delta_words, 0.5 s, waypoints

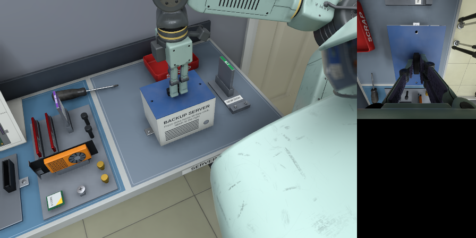R -25 474 506, 0 100 0, 42 0 -91, 14. Camera 611, -3 77 64, 100 4 0

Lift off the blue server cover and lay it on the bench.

R left 8 up 31 near 12 cw 7 close 14
